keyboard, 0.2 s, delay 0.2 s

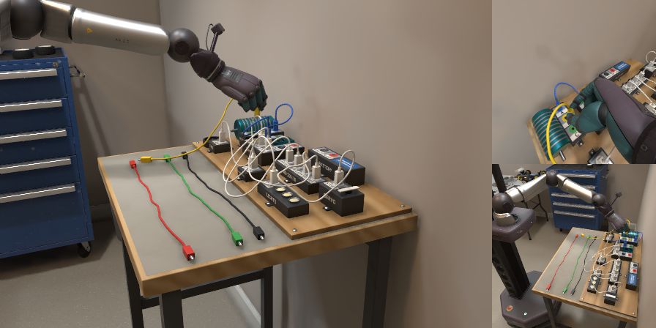R 21 259 1134, 30 80 51, 86 0 -51, 0, tips 15 37 123, 16 58 124, 7 45 63, -10 43 56, -22 42 51. Base. Camera 1190, -1 34 94, 100 2 0

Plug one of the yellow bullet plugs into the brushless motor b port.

> d1 f1 w1 thumb -2 -13 6 index -3 12 5
